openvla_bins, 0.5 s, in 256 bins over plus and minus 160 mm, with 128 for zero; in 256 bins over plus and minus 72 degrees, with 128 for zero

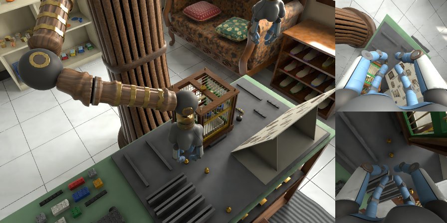R 74 165 991, 7 68 73, 77 43 -47, 29, tips 0 -25 179, 24 0 178, 0 24 179, -25 0 179. L 422 -326 1124, 7 68 73, 86 -42 30, 36, tips 0 28 179, 28 0 179, 0 -28 179, -28 1 178. Base. Camera 973, -7 -68 -73

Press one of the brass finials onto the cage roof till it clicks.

131 149 176 128 128 128 39 128 128 128 128 128 128 128 128 128 128 128 128 128 128 128 128 128 128 47 128 128 128 128 128 128 128 128 128 128 128 128 128 128 128
